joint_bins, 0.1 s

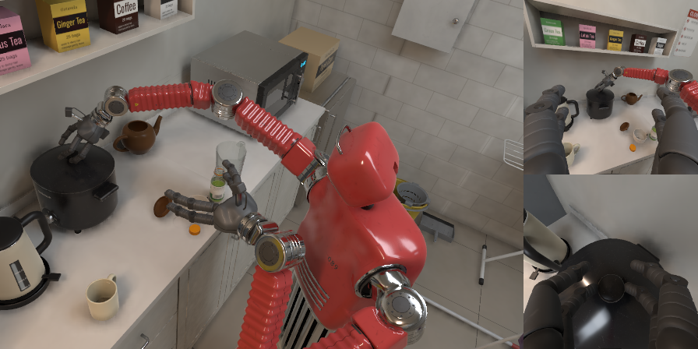R joints -60 132 46 55 -59 42 -95, 749 -522 252, 67 2 -74, 3 -100 0, 57, tips 18 -36 147, 18 36 147, -18 27 145, -18 -26 144. L joints 69 13 -26 130 -122 76 -60, 425 -57 502, 46 -89 -8, -88 -46 7, 126, tips 18 74 147, 18 -74 147, -18 -74 147, -18 74 147. Torso joints 481. Camera 564 553 1080, -31 -70 -64, -95 28 16

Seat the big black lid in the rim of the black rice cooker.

128 128 128 128 128 128 128 127 128 127 128 128 130 128 128 131 129 128 125 129 128 128 128 128 128 128 128 255 128 128 128 128 128 128 128 128 128 128 128 128 128
